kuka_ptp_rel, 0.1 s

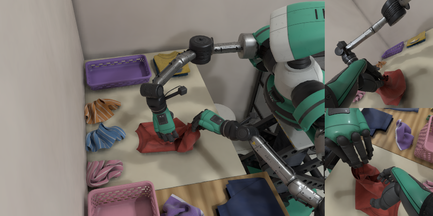R joints 105 9 -88 58 106 -98 -29, 531 -19 868, -34 -51 -79, -2 85 -53, 60, tips 15 9 124, 21 84 126, 4 84 125, -13 85 122, -27 87 109. L joints 66 68 -62 142 41 -32 37, 439 22 897, 33 -42 -85, -52 67 -53, 0, tips 15 -39 125, 20 -51 126, 4 -48 126, -13 -47 122, -27 -49 109. Torso joints 148. Base. Camera 734 790 1772, -14 -71 -69, -98 19 0

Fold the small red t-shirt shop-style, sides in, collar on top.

R: PTP_REL {A1 -0.55, A2 -0.45, A3 -0.38, A4 -0.36, A5 -0.52, A6 0.20, A7 0.23}
L: PTP_REL {A1 -0.02, A2 0.07, A3 0.01, A4 0.03, A5 0.01, A6 0.05, A7 0.01}
